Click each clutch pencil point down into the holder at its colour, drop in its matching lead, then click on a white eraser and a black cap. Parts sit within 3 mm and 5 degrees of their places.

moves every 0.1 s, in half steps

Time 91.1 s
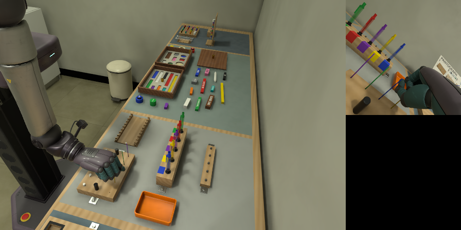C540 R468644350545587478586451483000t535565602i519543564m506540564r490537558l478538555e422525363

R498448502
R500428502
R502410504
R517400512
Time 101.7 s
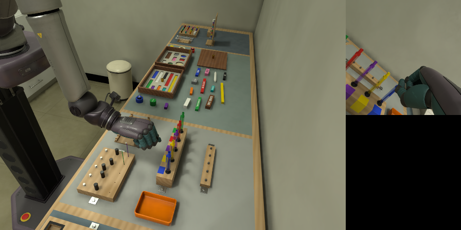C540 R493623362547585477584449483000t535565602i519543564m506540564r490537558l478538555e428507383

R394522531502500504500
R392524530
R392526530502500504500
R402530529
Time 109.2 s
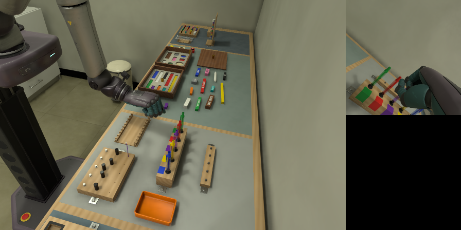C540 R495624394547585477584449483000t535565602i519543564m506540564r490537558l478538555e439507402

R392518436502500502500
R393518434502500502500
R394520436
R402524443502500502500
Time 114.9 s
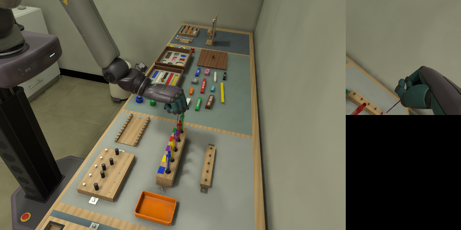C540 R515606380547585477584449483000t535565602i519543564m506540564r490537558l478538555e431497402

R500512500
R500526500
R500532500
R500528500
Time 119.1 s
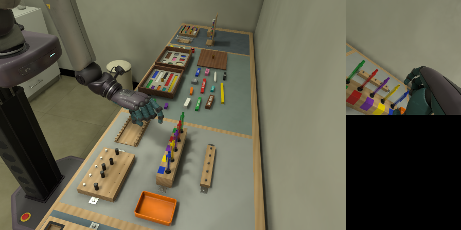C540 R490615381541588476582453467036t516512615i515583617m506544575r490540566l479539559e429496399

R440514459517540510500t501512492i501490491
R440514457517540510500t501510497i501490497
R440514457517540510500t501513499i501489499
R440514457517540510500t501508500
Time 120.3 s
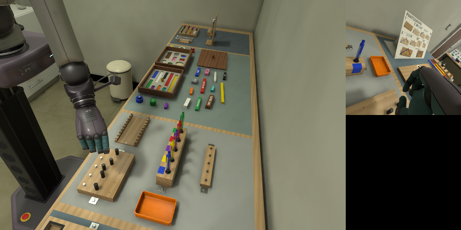C540 R458624359510599488539485409002t518534604i519558606m506543573r490540565l478539558e423491398

R440518457517540510500
R440526457517538510500
R444538460515534510500
R451552466511526507500
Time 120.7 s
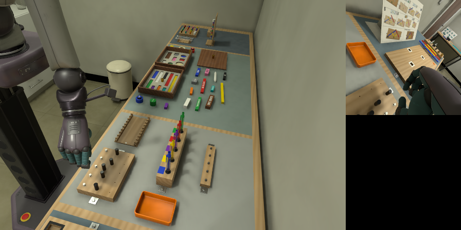C540 R448629351502600497517497402006t517532606i518563608m506544574r490540566l478539559e424493397

R464560476506516505500e521548456
R475564485502508502500e520552450
R483560492
R489554495
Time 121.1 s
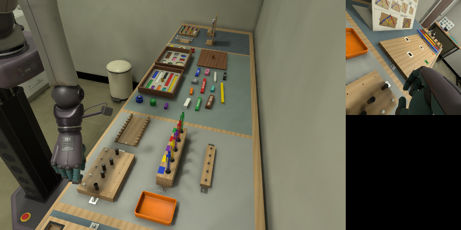C540 R443638348500600500510500401006t517532606i518563608m506544574r490540566l478539559e428501389

R492540497
R494522497
R496508500
hold
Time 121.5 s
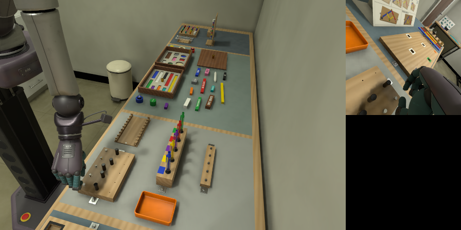C540 R442645347500600500510500400006t517532606i518563608m506544574r490540566l478539559e429506385

hold
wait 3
R500498502
hold
hold
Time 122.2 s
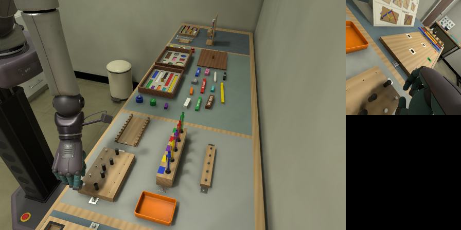C540 R442645348500600500510500400006t517532606i518563608m506544574r490540566l478539559e429506385

hold
R498518500
R498536500
R498548500
R498546500
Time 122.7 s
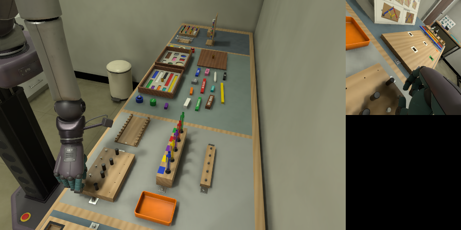C540 R442650348500600500510500401006t517532606i518563608m506544574r490540566l478539559e431511383

R498530500
hold
hold
hold
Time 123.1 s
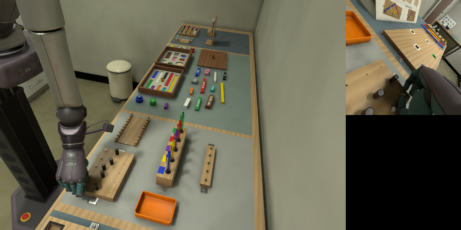C540 R442654348500600500510500401006t517532606i518562608m506544574r490540566l478539559e432515381

Rt500505500i500495500
hold
hold
R498500502i500495500
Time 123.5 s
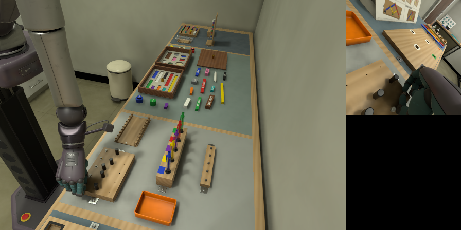C540 R442654348500600500510500401000t517536606i518558608m506543574r490540566l478539559e432515381

Rt500496500
Rt500497500i500499500
Rt500500499i500499499m500500499r500500499l501500499
Rt500503499i500499499m500500497r500500497l501500498
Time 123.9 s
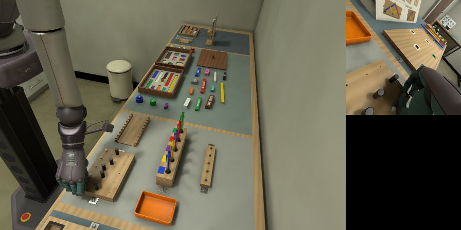C540 R442654348500600500510500400001t517534606i519556607m506543574r490540566l479539559e432515381

Rl501500497
Ri500498500m500500497r500500497
Rm500500497l500501498
Rr500501498
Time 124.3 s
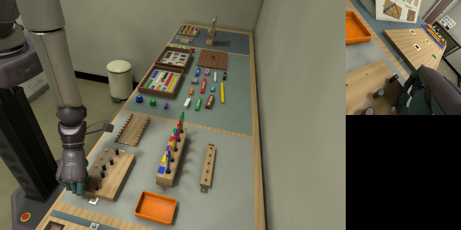C540 R442654348500600500510500400000t517535606i519555607m506544570r490540562l479540556e432515381

Rt500502499m500500498
Ri500498499
R498498500r500501499
R498490500t501502500
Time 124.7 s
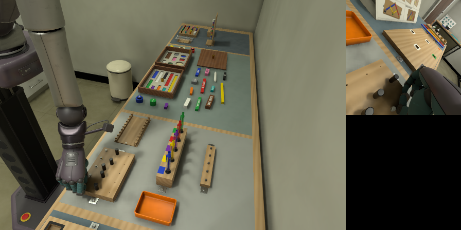C540 R442654348500600500510500401000t517536606i519555607m506544568r490541561l479540555e432515381

R498480500
R502464498
R508450499
R520428498
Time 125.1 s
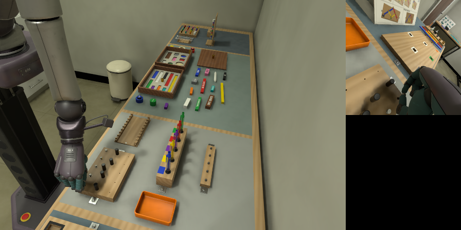C540 R443647347500600500510500400000t518536606i519555607m506544568r490541561l479540555e431510384

R534412500
R554408506e489432579
R575416516e497446582
R594434526e502464569
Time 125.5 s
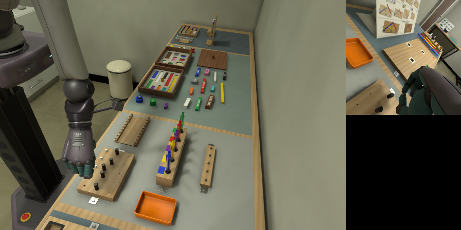C540 R453632348500600500510500400000t518536606i519555607m506544568r490541561l479540555e429498396

R603446531
R607454534
R605456534
R605456536
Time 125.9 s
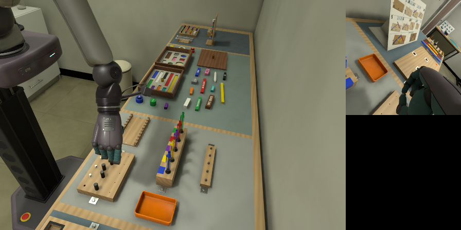C540 R470624353500600499510499401000t518536606i519555607m506544568r490541561l479540555e429495402

R605458536
R609460532
R608468526
R605486514
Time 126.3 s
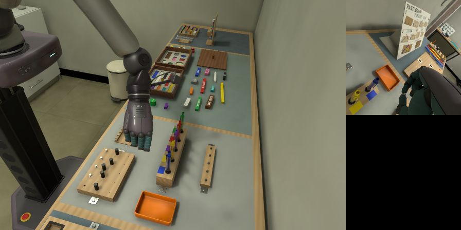C540 R489618359500600499510499400000t518536606i519555607m506544568r490541561l479540555e431497402

R597504501
R576516490
R554518488
R529510491
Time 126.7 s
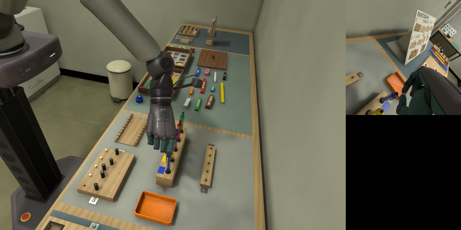C540 R505620358499600500510500400000t518536606i519555607m506544568r490541561l479540555e437505399

R513504495
hold
hold
hold
R496506498
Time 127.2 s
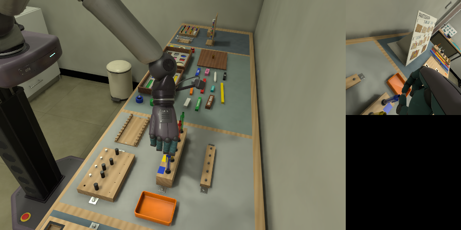C540 R506620358500600500510500400000t518536606i519555607m506544568r490541561l479540555e438507399

R496514496
R496520496
R498518498e510514503
Re508508505
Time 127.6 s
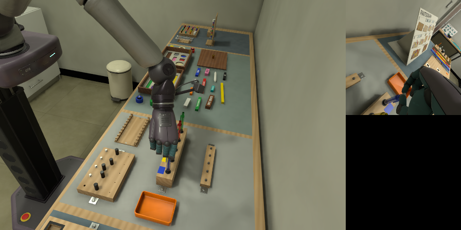C540 R506623357500600500510500400000t518536606i519555607m506544568r490541561l479540555e439509398

Rt499502499
Rt500501500i500499500
Rt500499500i500501500
Rt501496501i500503500
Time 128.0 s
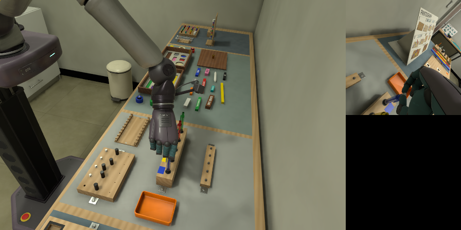C540 R506623358500600500510500400000t517535606i519556607m506544568r490541561l479540555e439509399

Rt500495502i499504500
Rt500496500
Rt500500499i499504500m500500502r500500502l500500501
Rt500501499m500499503l500500502
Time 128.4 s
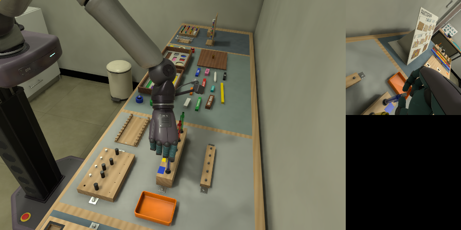C540 R506624358500600500510500400005t518531606i518560607m506544569r490541561l479540555e439509399

R498496500m500500505
R496488500m500500502r500500502l500500502
R492476499m500500502
R490470501m500500502r500500502
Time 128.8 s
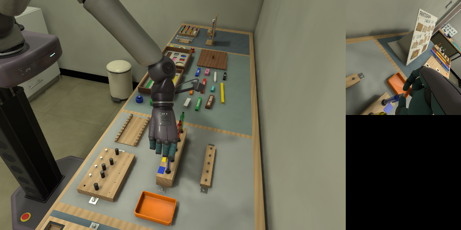C540 R506622358500600499510499401005t518533606i518562607m506543573r490541564l478540558e438508399

R490472501l500499501
R492480501r500499501
hold
Rr500499501l501500501
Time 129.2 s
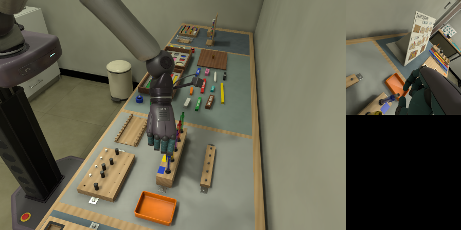C540 R505618358500600499510499400005t518533606i518562607m506543574r490540565l478539559e436505399

Rt500505500i501495500
hold
hold
Ri500495500
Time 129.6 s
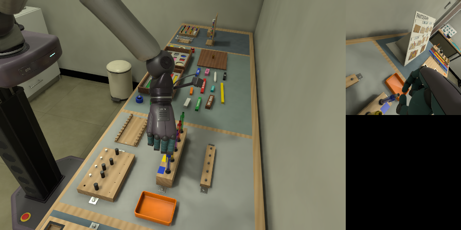C540 R505618358500600500510500400000t518537606i519557608m506543574r490540566l479539560e436505399

hold
Rt500501500i500495500
Rt500502500
Rt500503500
Rt500504500
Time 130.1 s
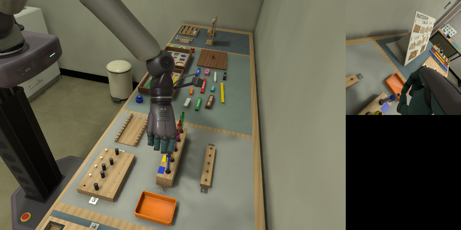C540 R505618358500600500510500400000t518539606i519552608m507543574r490540566l479539560e436505399

Rt500504500
Rt500501499i500497499m500500499r500500499l500500499
Rt500501498i501496498m500500497r500500497l500500498
Rl500500497
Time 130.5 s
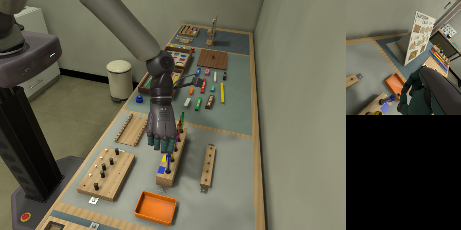C540 R505618358500600500510500400000t517540606i519551608m507543572r490540564l479539558e436505399

Rm500500497r500500497
R500500500m500500497l500500498
R504510500r500501498l500501498
R506522501m500501498
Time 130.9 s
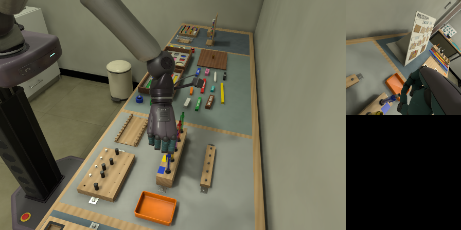C540 R505619358500600499510500400000t517540606i520551608m507543569r491540562l479540556e437505399

R504530502
R500532502
R496532502
R494536501t501509496i501492496
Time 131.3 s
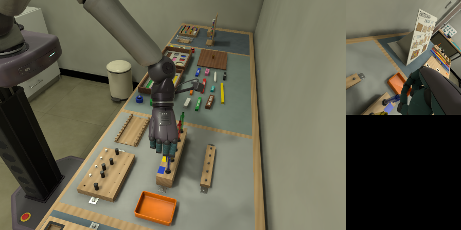C540 R506622358501600499510499400000t517539605i520550606m507544568r491541561l479540555e439508399

R494536501t502516492i502487492m500500499r499501499l500500499
Rt503519491i503484491m500500497r499501497l500500498
Rl500501498
Rm500500497r500501497l500501498
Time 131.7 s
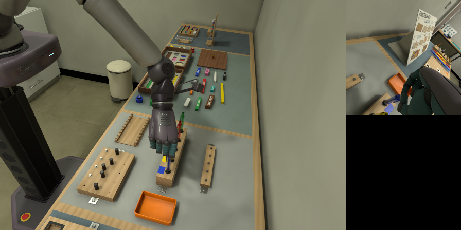C540 R506623358501600499510498401000t517540603i520550605m507544565r490542558l478541553e439509399

R494534501m500501498l500501498
R494530501t503518491i503485491
R494514501t503512495i502491495m500500501r500499501l501499501
R490496503t501501500i499503500m500498504l501497503
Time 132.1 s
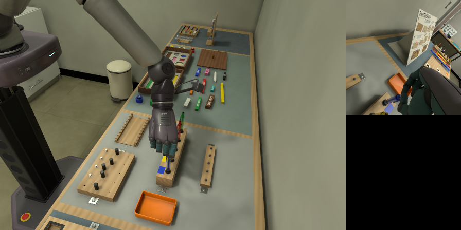C540 R506622358501600499510499401000t517540604i520550605m507545565r490542558l478541552e439509399

R467480508t500492503i498511503m500499508r500499505l501497505e481466510
R438466513t500491503i498512503m500500505l500499506e468446519
R407468518t500492502m500500502r500499503e457434523
R390484516m499500502r500500502e457438521
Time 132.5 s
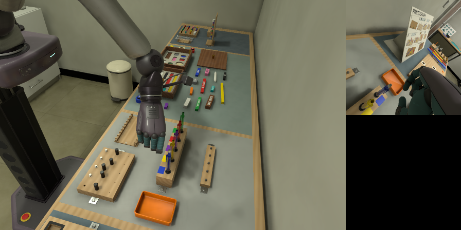C540 R498619360500600499510499401005t517532606i518562608m507544571r490541562l478539558e434501401

R383508505r500500502e468454517
R384524495m500500502r500500502l501500501e478470514
R385534487m500500502r500500502e489482513
R385538485m500500502r500500502
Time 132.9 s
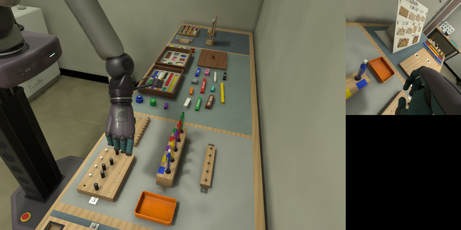C540 R477622360500600499510499401007t518531606i518563608m506543573r490541565l479539560e429494404

R385538485
R385540485
R387542486
R391548486
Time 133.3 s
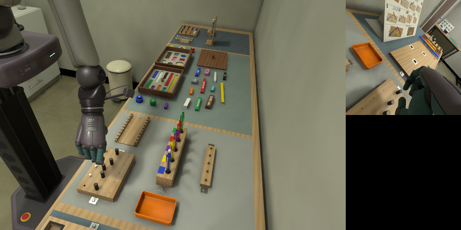C540 R455630357500600500510500401007t518531606i518563608m506543574r490541566l479539560e430494406

R413562490
R438576497
R466572500
R482558502
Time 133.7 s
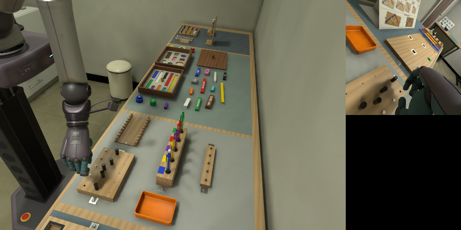C540 R445642356500600500510500400007t518531606i518563608m506543574r490541566l479539560e434502398

R492532501
hold
hold
hold
R498518500
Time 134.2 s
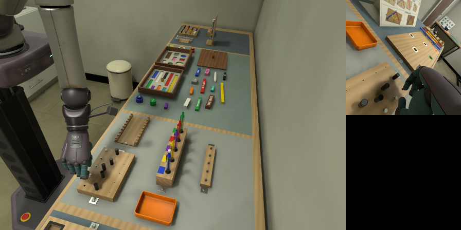C540 R444645356500600500510500401007t518531606i518563608m506543574r490541566l479539560e435506395

R498536500
R498548500e515546471
R498546500
R496530500
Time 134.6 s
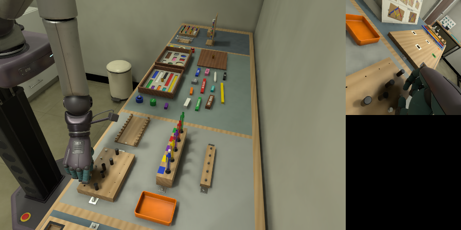C540 R444652356500600500510500401007t518531606i518563608m506543574r490541566l479539560e438513391

R498514502
hold
hold
Rt500505500i501495500
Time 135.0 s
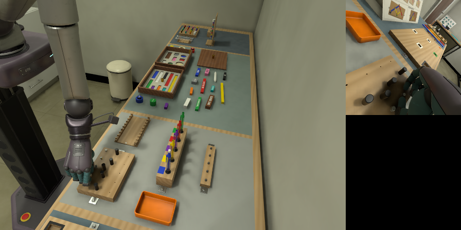C540 R444654356500600500510500400007t518531606i518563608m506543574r490541566l479539560e438515390

R498500500
Ri500495500
Ri500495500
Ri500495500
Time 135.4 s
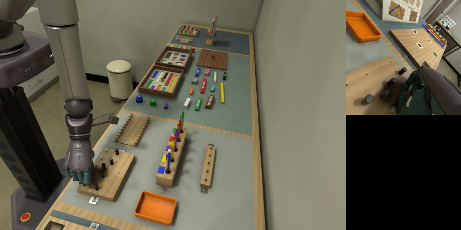C540 R444654356500600500510500400000t517536606i518557608m506543574r490541566l479539560e438515390

Rt500498500i501495500
Rt500499499i500499499m500500499r500500499l500500499
Rt500501499m500500497r500500497l500500498
Rt500504498i500498499l500500497
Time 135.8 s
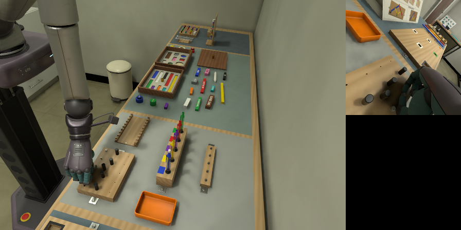C540 R444654356500600500510500401000t517535606i519555607m506543572r490541564l479539558e438515390

Rt500503499m500500497r500500497
Rm500500497l500501498
Rr500501498l500501498
hold
hold
